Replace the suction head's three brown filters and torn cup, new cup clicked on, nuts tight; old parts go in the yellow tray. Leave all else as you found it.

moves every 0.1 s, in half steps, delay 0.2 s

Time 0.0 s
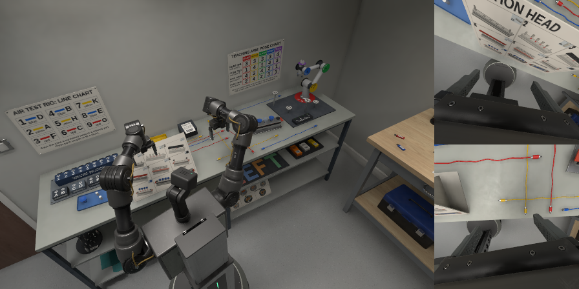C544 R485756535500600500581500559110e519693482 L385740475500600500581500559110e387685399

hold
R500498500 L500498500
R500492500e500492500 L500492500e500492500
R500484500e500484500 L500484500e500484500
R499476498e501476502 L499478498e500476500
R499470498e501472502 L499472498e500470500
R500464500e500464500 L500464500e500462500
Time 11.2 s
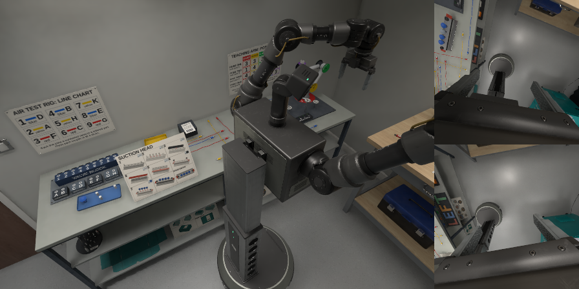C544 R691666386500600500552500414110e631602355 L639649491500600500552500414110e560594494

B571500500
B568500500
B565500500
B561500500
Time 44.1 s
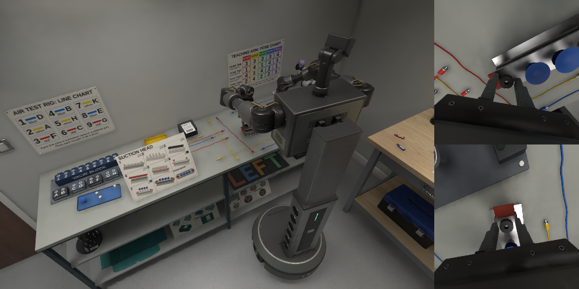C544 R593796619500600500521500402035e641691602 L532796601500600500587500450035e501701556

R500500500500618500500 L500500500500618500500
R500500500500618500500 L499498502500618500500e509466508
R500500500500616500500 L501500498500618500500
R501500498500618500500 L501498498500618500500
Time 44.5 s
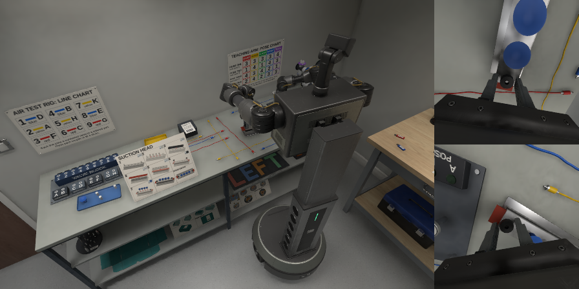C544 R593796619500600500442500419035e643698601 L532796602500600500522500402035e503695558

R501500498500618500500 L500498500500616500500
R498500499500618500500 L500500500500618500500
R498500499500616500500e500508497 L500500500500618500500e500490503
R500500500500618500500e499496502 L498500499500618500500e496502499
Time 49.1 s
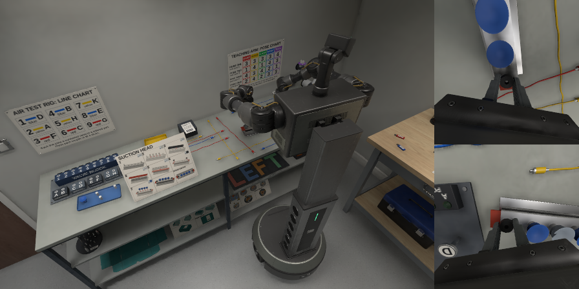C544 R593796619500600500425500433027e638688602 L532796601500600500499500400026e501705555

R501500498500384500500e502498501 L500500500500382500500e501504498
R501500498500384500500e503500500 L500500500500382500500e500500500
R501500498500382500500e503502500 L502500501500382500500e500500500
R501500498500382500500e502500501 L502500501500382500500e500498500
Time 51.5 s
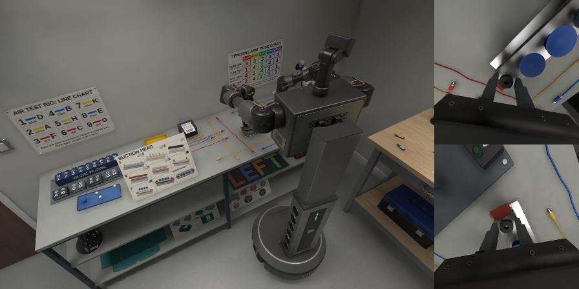C544 R593796619500600500492500400035e642694602 L532796601500600500568500427034e502698557

R500502500500616500500 L500500500500616500500
R502500501500616500500 L500498500500616500500
R500500500500618500500 L502500501500618500500
R498500499500616500500e503516497 L500500500500616500500
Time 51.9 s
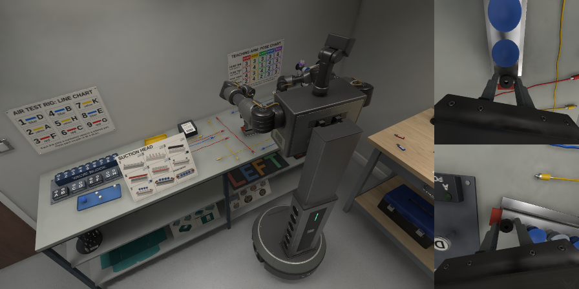C544 R593796619500600500422500438035e644700601 L532796601500600500494500400034e503692559

R498500499500616500500 L500498500500616500500e505492504
R500500500500614500500e499500502 L498498499500616500500
R500500500500616500500e497498500 L498500499501616498500e494498500
R500498500500616500500e497494500 L500498500501616498500e494500500
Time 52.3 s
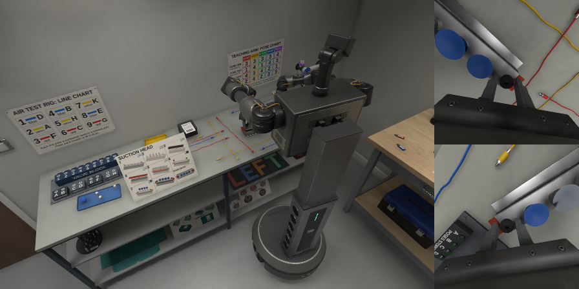C544 R593796619500600500401500516035e646704600 L532796601500600500422500437034e506688560

R501502496498616499500e498500499 L500502497500614500500e494508498
R500500500500616500500 L500500500500616500500e502502501
R500498500500616500500e500502500 L500500500500616500500e502500501
R502500501500618500500e500502500 L502498501500618500500e500500500
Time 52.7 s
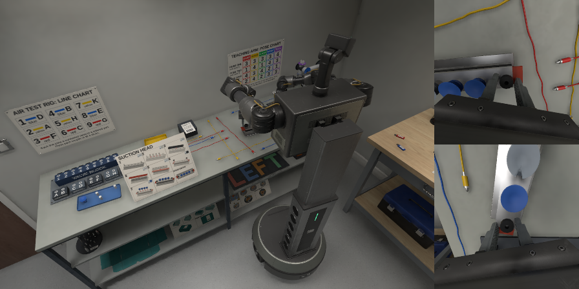C544 R593796619500600500444500583035e646704600 L532796601500600500401500514034e505688560

R500498500500616500500e497496500 L500500500500616500500e499500502
R498500499500616500500e500502500 L498500499500616500500e501500498
R498498499500608500500e499498502 L500500500500610500500e501502498
R500500500500570500500 L500500500500572500500
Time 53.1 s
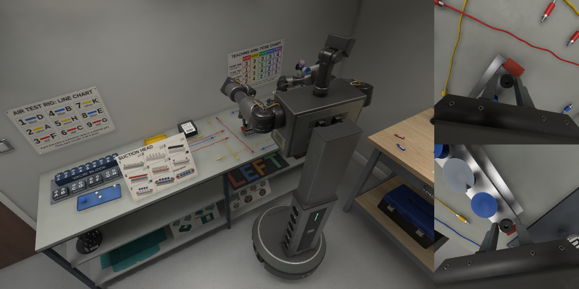C544 R593796619500600500522500598035e646704600 L532796601500600500442500582034e505688560

R500500500500530500500 L500500500
hold
R500500500500500500487 L501500498500500500487
R500498500
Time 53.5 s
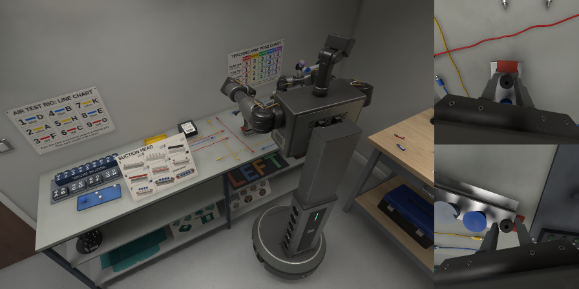C544 R593796619500600500568500574035e646704600 L532796601500600500491500600034e505688560

hold
hold
hold
hold
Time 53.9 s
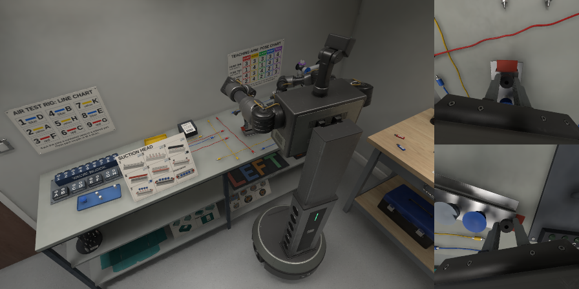C544 R593796619500600500568500574027e646705600 L532796601500600500491500600026e506688560

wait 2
R500500500500454500500 L498500499500454500500
R500500500500408500500 L498500499500408500500
R500500500500386500500e492470506 L498500499500384500500
R500500500500384500500 L498500499500382500500
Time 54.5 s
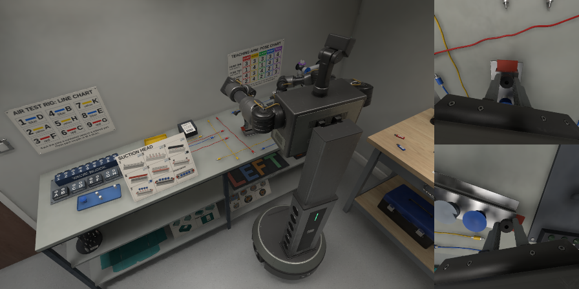C544 R593796619500600500560500580026e646704600 L532796601500600500481500598026e505689560

R500500500500384500500 L500500500500382500500
R501500498500384500500 L500500500500384500500
R501500498500382500500 L501500498500382500500
R501500498500384500500e485466503 L500500497500384500500
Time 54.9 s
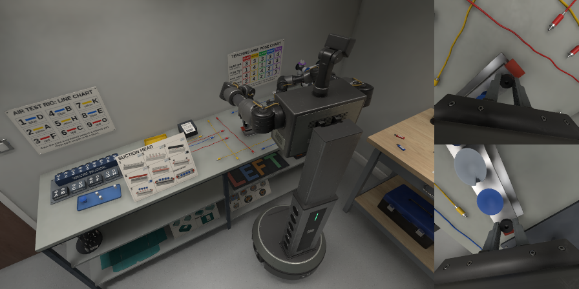C544 R593796619500600500484500599026e644698601 L532796601500600500416500554026e502695558

R501500498500384500500 L500500497500384500500
R501500498501384498500 L500500497500384500500
R501500498501384498500 L500500497500384500500
R501500498500384500500 L501500498500384500500e500518494
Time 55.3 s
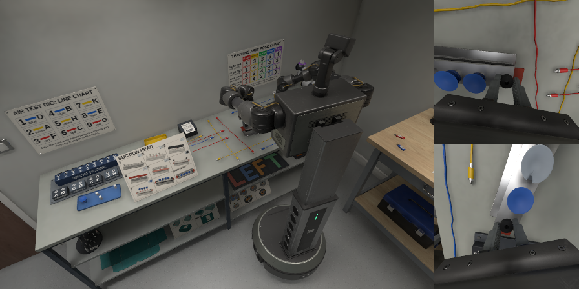C544 R593796619500600499416500555026e641692602 L532796601500600500403500475026e501701556

R501500498500382500500e493486499 L501500498500382500500e501506498
R501500498500382500500e497496500 L501500498500382500500e502498501
R501500498500384500500e502506501 L501500498500384500500
R501500498500384500500e503502500 L501500498500384500500e500500500
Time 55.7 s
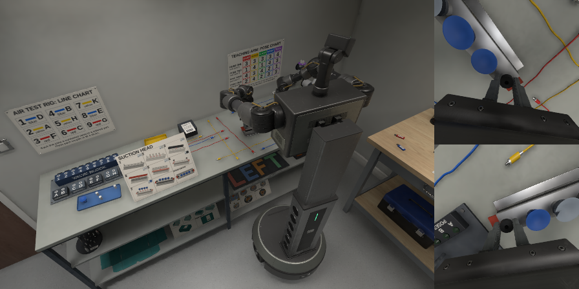C544 R593796619500600500403500476026e638688602 L532796601500600500453500412026e501704555

R501500498500386500500e502500501 L501500498500386500500e502496501
R501500498500386500500e500500500 L501500498500386500500e500498500
R501498498500384500500e503502500 L500498500500384500500e498500499
R501498498500384500500e503502500 L500498500500384500500e500500500
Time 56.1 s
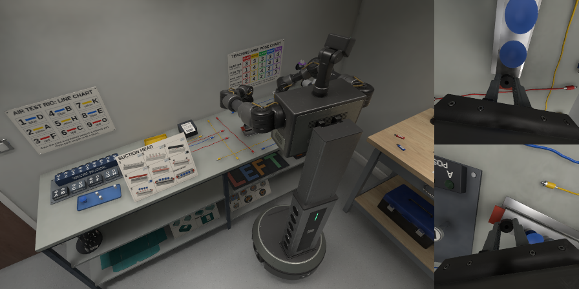C544 R593796619500600500451500413026e639688602 L532796601500600500532500405026e501704555

R501498498500384500500e500498500 L500498500500384500500e500498500
R500496500500384500500e500496500 L501496498500384500500e500496500
R500496500500384500500 L501496498500384500500e498500499
R500496500500390500500 L500496500500390500500
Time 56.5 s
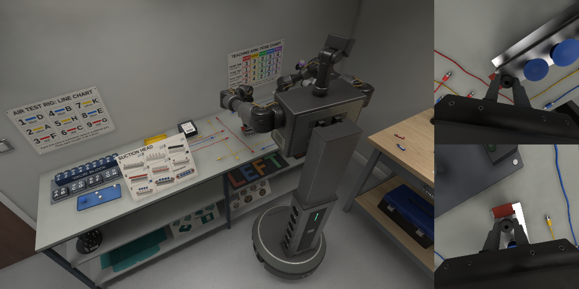C544 R593796619500600500530500405026e639688602 L532796601500600500591500459026e501704555

R500498500500428500500 L500498500500428500500
R500498500
L498500499500496500500
hold
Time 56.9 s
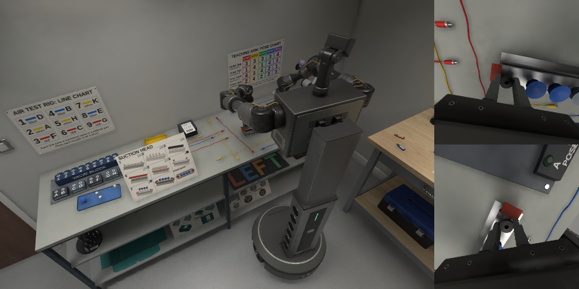C544 R593795619500600500585500448026e637684602 L532795601500600500596500528026e501705555

hold
R501474496 L503474497e492466506
R504450490500506500500 L504450490500506500500e484438510
R513448469500532500500 L506448468500532500500e470436501
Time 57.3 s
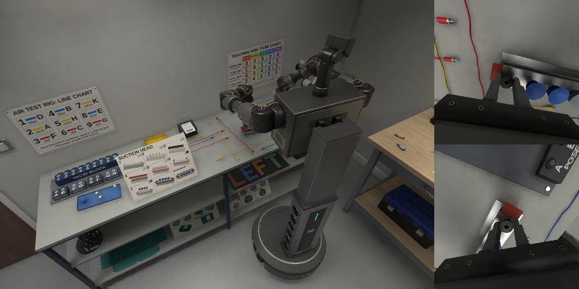C544 R593795619500600500586500449026e637684602 L532795601500600500596500530026e500705555

R526466446500562500500 L513466442500562500500e464456490
R531484431500582500500 L517484425500582500500e467460490
R530498426498588499500 L518498421497590500500e475468492
R528524431497580500500 L516524427497580500500e481490491
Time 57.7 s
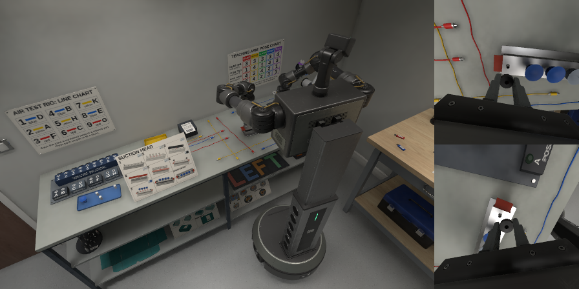C544 R596786614500600501573501432026e643678603 L533787595500600500600500509025e495695555

R522548447500562500500 L513548442498562499500e489522491
R513580469500538500500 L506578466500536500500e499556489
R505596488 L502596486500514500500
R503592497 L500594497
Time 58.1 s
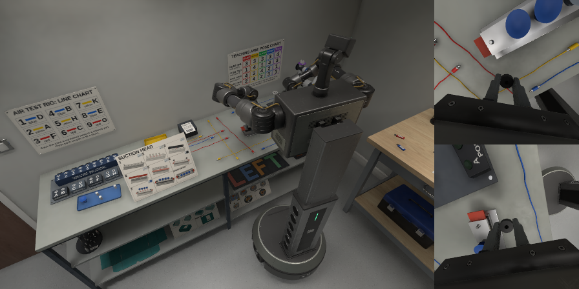C544 R601790600500600500527500404026e650685604 L536790581500600500589500455025e491693553

R500570500 L502570501
R500546500 L502544501
R501526498 L501526498
R500512500 L498514499
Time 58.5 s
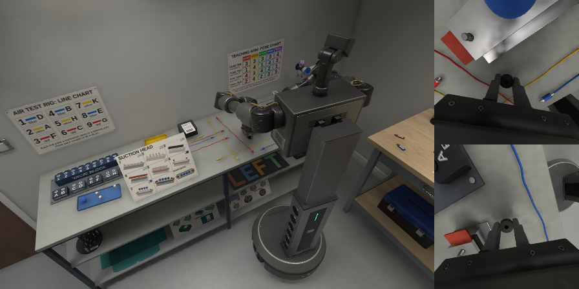C544 R602808599500600500521500402026e648698602 L537808579500600499586500450025e494706551

R498508499500500500514e503514497 L498508499500500500515
R498504499500500500512 L500504500500500500512
hold
R502498501
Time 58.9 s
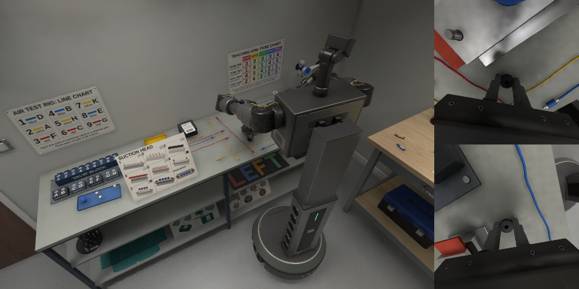C544 R602812599500600500521500402028e648702601 L537812579500600500586500450028e495708551

hold
hold
hold
hold
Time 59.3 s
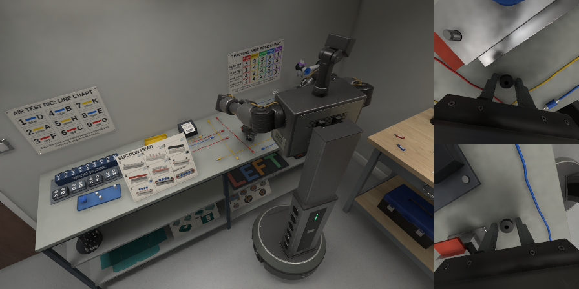C544 R602812599500600500521500402038e648702601 L537812579500600500586500450037e495709551

R497476500500500500503 L500472500
R494450500500500500508 L500444500
R490422502 L500412500
R487408499500500500507 L497400495500500500507e476430506
R486398501 L483402480500496500500
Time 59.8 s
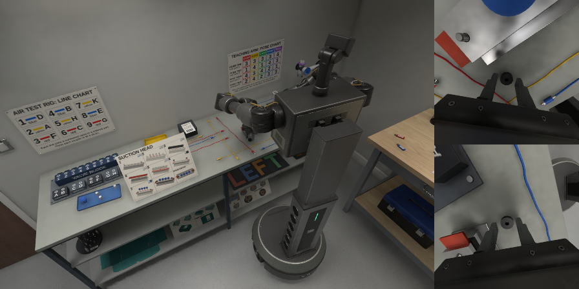C544 R602807599500600500521500402045e649699602 L537807579500600500586500450037e494705551

R487396502498500499506 L464420459497492500517
R487396502 L444454436497488500500
R486396501498502499505 L431480421498484499510
R486396501 L427496416500484500500
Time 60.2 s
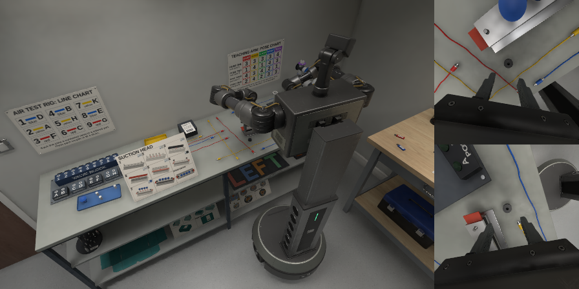C544 R599788599500600500521501402058e650685604 L534788576500600500588500452054e486693550

R486396501500500500505 L432498423500484500504e432494435
R489404501 L452500442499488502500
R492414501e498434490 L471498464
R493436502e495448490 L488498484498498499500
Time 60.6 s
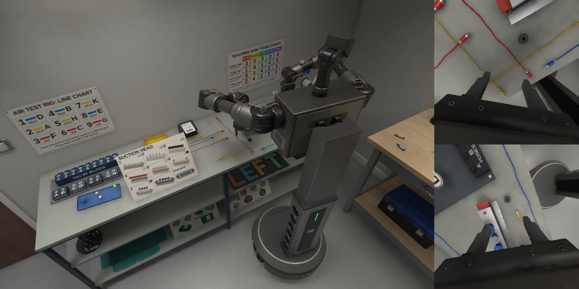C544 R596766600500600500520500402068e651670604 L520785560500600500592500462068e470691537

R496460502
R497482500 L498502499500498500500
R499492502500500500503
hold
